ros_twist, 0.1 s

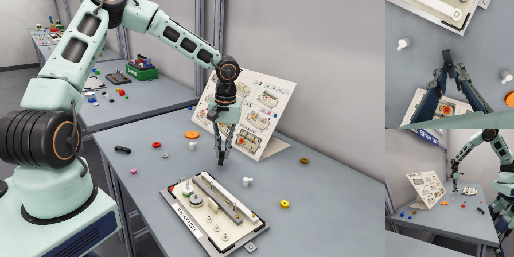R 505 -89 66, 0 0 -100, -41 91 0, 15. Base. Camera -78 -480 525, 66 59 -47, 66 -75 -1

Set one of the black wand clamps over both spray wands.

twist: {linear: {x: -0.004, y: 0.001, z: 0.056}, angular: {x: 0.00, y: 0.01, z: -0.05}}
gripper: {position: 0.000}
cmd_vel: {linear: {x: 0.000, y: 0.000}, angular: {z: 0.00}}
